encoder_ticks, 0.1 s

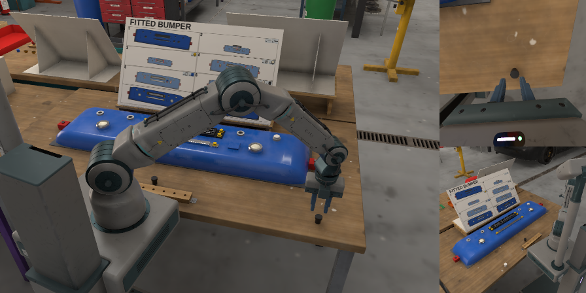R joints 59 53 3 80 -3 47 -64, 392 -510 66, 0 0 -100, 16 -99 0, 30. Torso joints 578. Base. Camera -504 -560 890, 75 33 -57, 41 -91 0
2715,2655,2080,2955,2010,2585,1318,30,578,0,0,2048

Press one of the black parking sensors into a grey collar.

2714,2657,2079,2954,2010,2583,1319,30,578,0,0,2048
